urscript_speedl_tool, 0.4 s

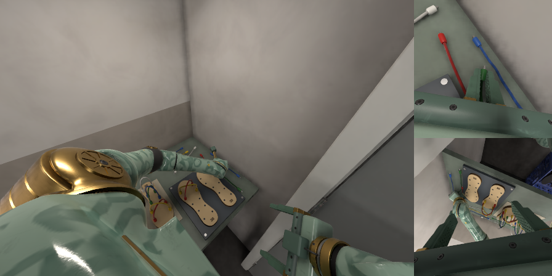R 163 401 125, -31 76 57, -37 45 -81, 100. L 52 630 547, 1 67 74, 100 0 -1, 11. Base. Head 46 39. Camera 642, 0 63 78, 100 0 0

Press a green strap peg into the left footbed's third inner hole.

speedl(in_tool([0.000, 0.000, 0.000, 0.00, 0.00, 0.00]), a=5) # right
rq_move(23) # right
speedl(in_tool([0.031, -0.001, -0.031, 0.00, 0.00, 0.00]), a=5) # left
rq_move(255) # left
set_base([0.000, 0.000, 0.000])
set_head([0.00, 0.00])
